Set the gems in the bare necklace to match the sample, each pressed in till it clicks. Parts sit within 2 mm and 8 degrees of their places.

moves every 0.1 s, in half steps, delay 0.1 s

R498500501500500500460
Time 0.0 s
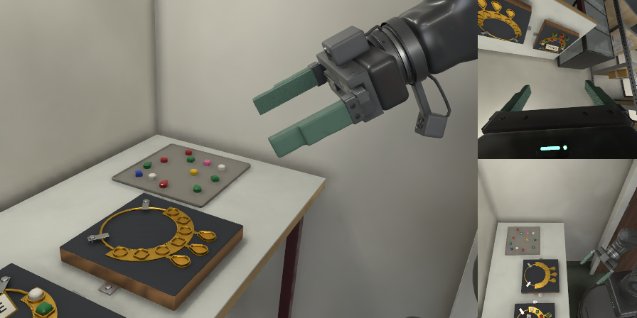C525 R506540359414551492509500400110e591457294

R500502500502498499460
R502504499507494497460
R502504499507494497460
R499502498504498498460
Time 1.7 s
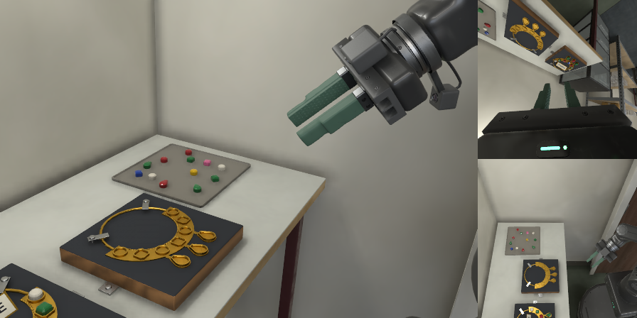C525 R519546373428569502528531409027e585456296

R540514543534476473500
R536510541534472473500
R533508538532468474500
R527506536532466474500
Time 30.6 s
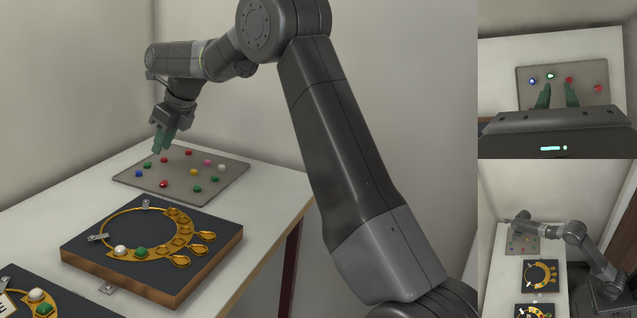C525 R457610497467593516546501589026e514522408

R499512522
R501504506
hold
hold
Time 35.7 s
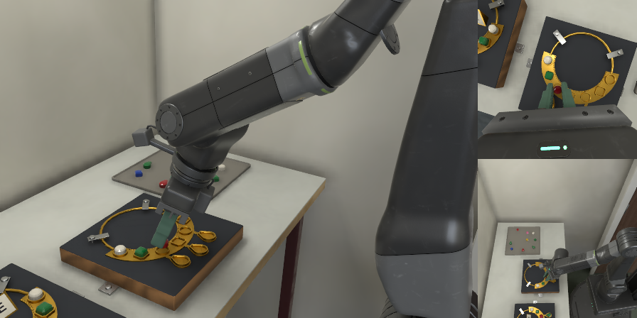C525 R471608402463593504510500600016e545492354

hold
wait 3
R499500503
hold
hold
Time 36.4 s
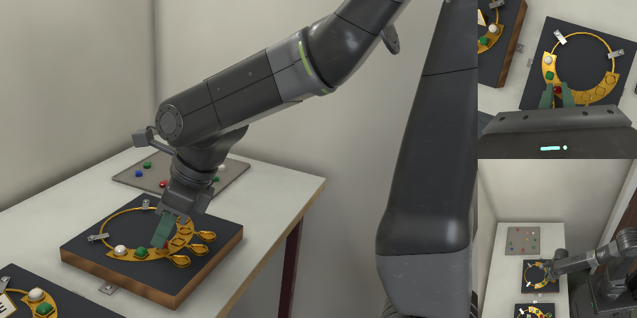C525 R471608402463593504510500600016e545492354

R502500499
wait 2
R500504500
R501508497
R501510497
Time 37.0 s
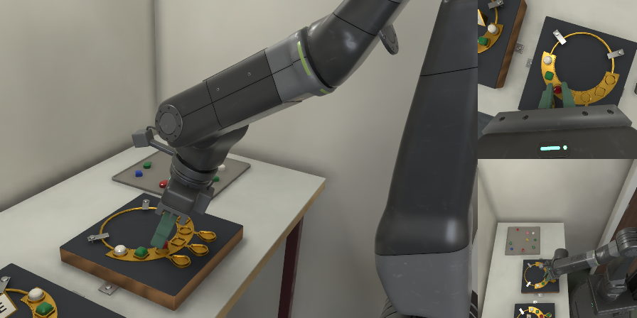C525 R471609402463593504510500600016e544492354

R501510497
R500514500
R500518500
R500526500
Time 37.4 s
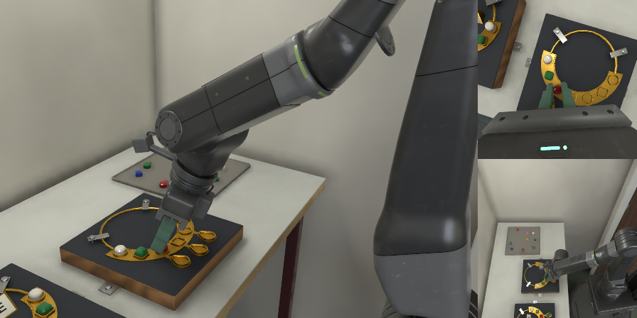C525 R471610402462593504510500600016e543492354

R502530499
R502530499
hold
hold
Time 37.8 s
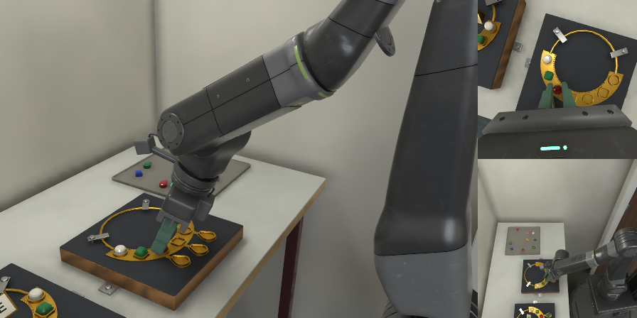C525 R471611402461592504510500600016e542492355

R502512499
R502498499
R502496499
hold
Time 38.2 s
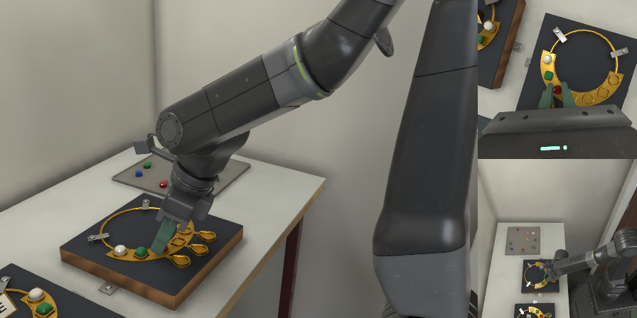C525 R471611402462593504510500600016e543493355

hold
hold
R502498499500500500510
R502500499500500500507
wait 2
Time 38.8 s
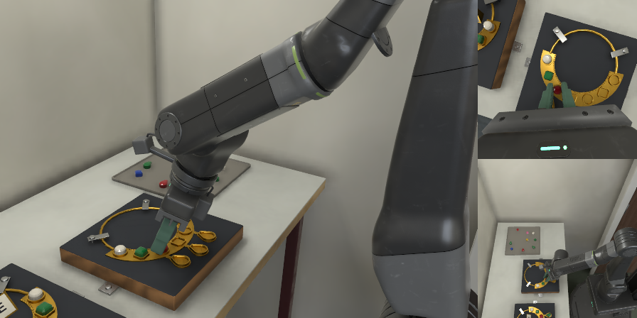C525 R471611402463593504510500600017e543493355

R499498498
R499490498
R501482502
R496480515500504500500
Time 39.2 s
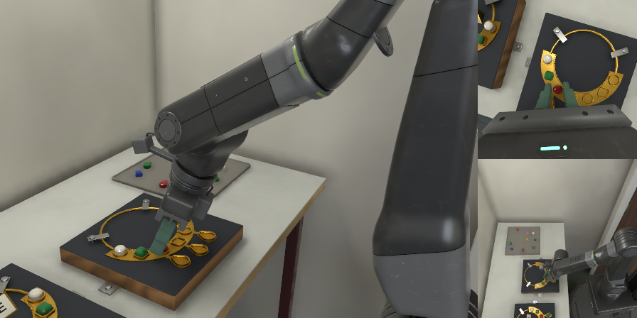C525 R471610402463593504510500600023e544492354

R489480534500512500500
R481482564500526500503
R472484592500538500500
R464492613499546498500
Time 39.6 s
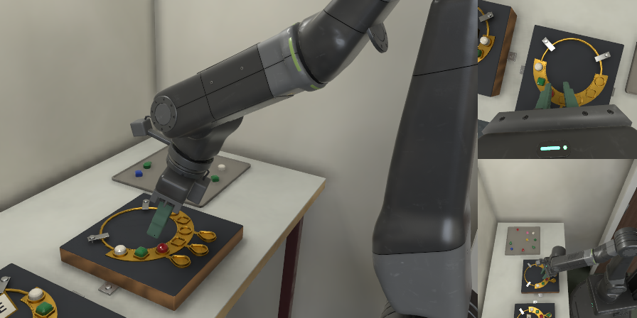C525 R468606410463593508520500598023e542493356

R461496621500548500500
R461498626500550500500
R464500627502552499500
R463504625502552499500
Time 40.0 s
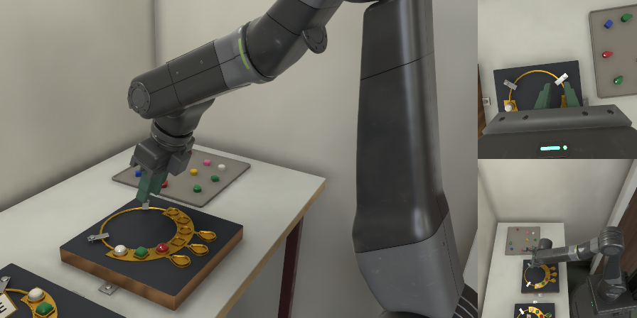C525 R460605436469593519553501585026e529497368

R462506623503550501500
R463514625503550501500
R466522622500550500500
R470526606500544500500
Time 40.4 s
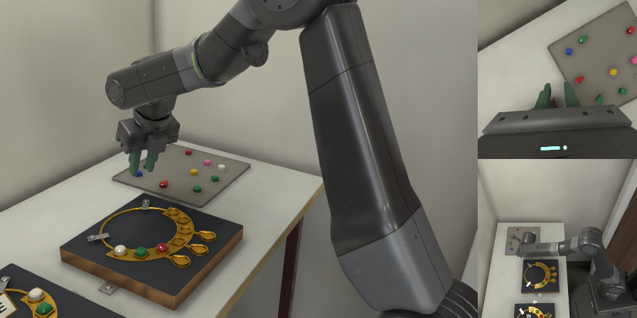C525 R452607464479593529581500559026e514507383

R475526584503536501500
R485520553503524501500
R492512526503512501500
R497504508
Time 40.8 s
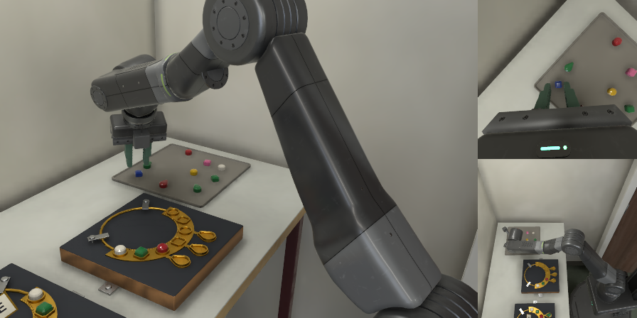C525 R446613483488593534594500534026e504520395

R499500498500500500500
hold
hold
hold
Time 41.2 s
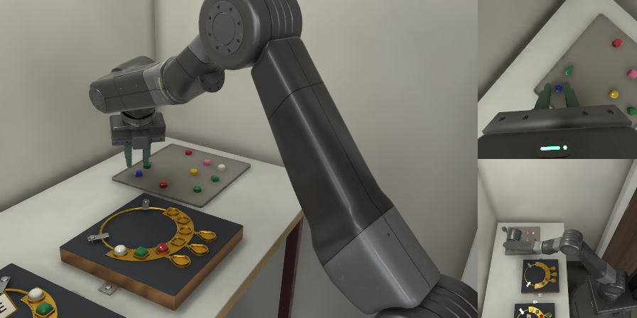C525 R446613484488593534594500533026e503521396

hold
hold
R501496497
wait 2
R501498497
hold
R501502497
R504512498
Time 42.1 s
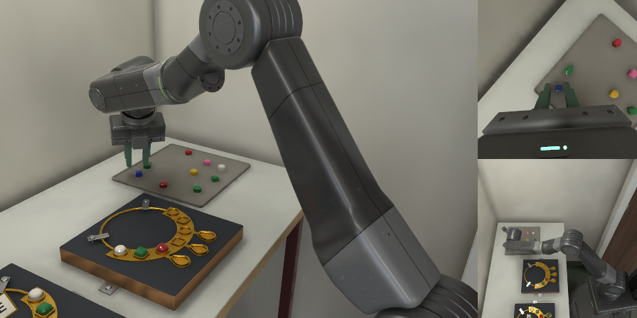C525 R446613484488593534594500533026e503521396

R504518498
R502518499
R502514499
R502508499
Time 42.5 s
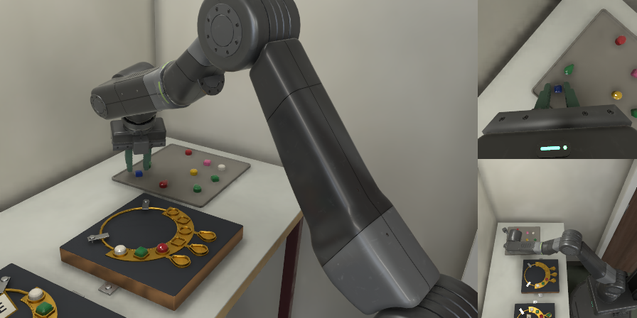C525 R446617484488593534594500533026e502522397

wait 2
R501498497500500500474
hold
R501498497
hold
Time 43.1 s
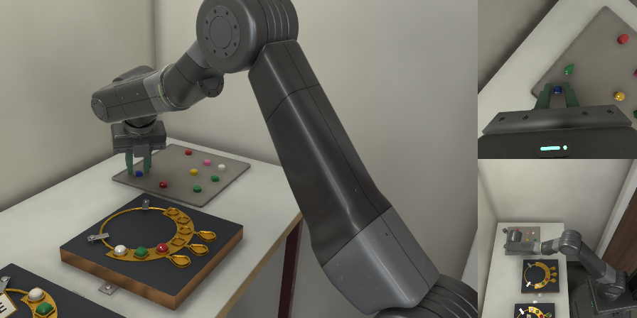C525 R446618484488593534594500533026e502522397

hold
hold
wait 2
R503480497
R505462491
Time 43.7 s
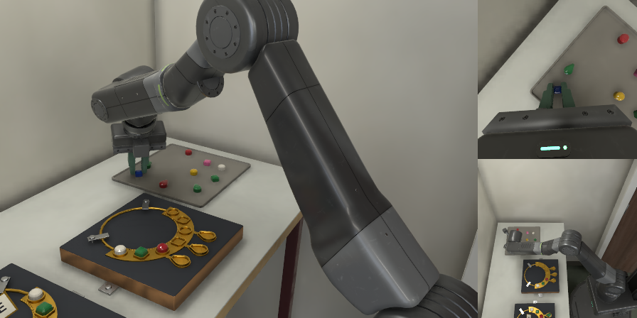C525 R446618484488593534594500533015e502522397

R511454475501494502500
R517454457500488500500
R525458435500480500500
R532468417500476500500
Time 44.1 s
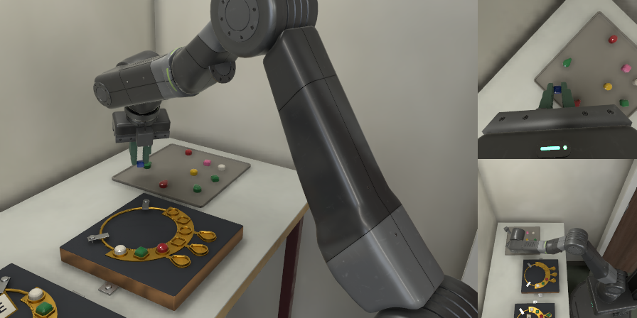C525 R450607475485593533591500541015e509513389

R539480407500474500500
R538490405500474500500
R538496405500472500500
R538498405499472498500
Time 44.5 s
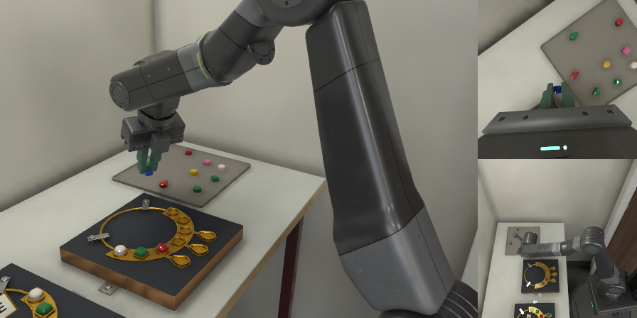C525 R458605455478593530581500559015e521502376

R538498405499474498500
R538498405500474500500
R541498406498472501500
R541500406497472499500
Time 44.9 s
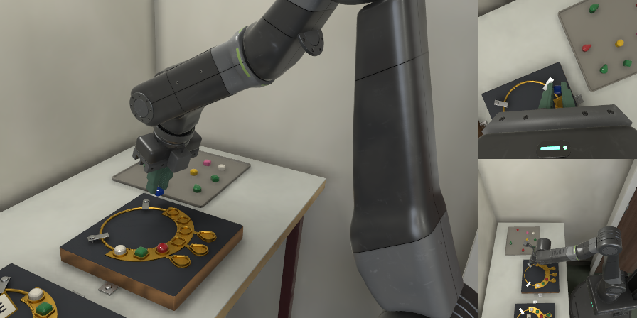C525 R465605437473593526569500572015e529497367

R538502405499474498500
R537504408500474500500
R533510419500476500500
R527514435498482501500
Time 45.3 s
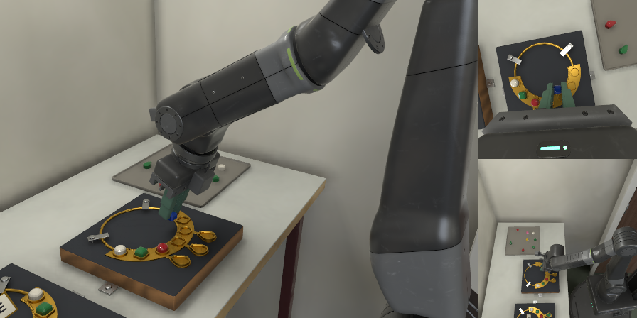C525 R474606415469593520551499586015e544492355

R518514459497488499500
R510510478500494500500
R503506492500498500500
hold
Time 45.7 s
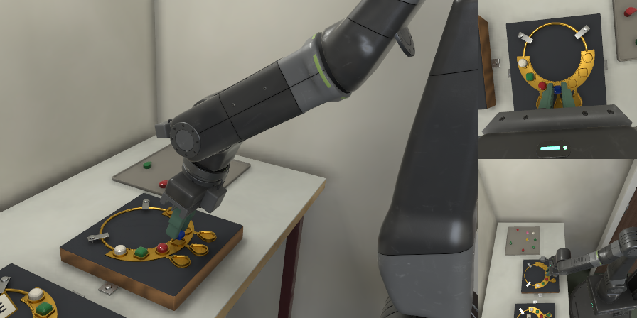C525 R477608409467593517546500589015e547492352

hold
hold
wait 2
R500502500
R501502502
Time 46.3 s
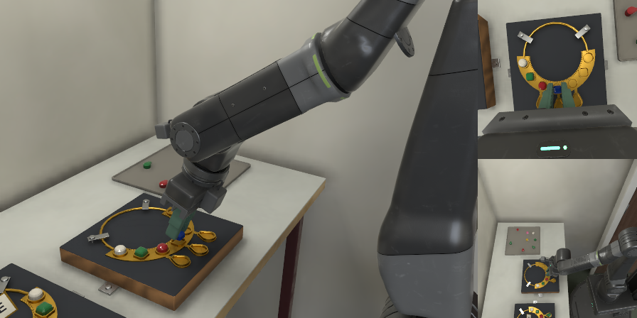C525 R477608409468593517546500589015e547492353

hold
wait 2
R500502500
R500506500
R500510500
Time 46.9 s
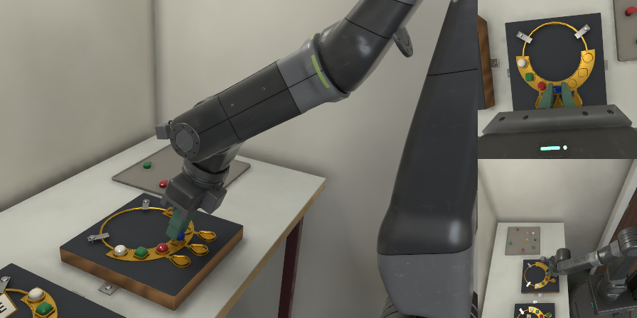C525 R477609409468593517546500589015e546492353

R500510500
R500514500
R500518500
R502524499
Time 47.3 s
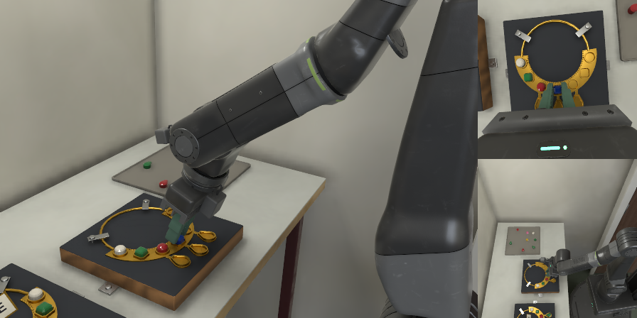C525 R477611409467593517546500589015e545492354

R502530499
hold
hold
R501512502
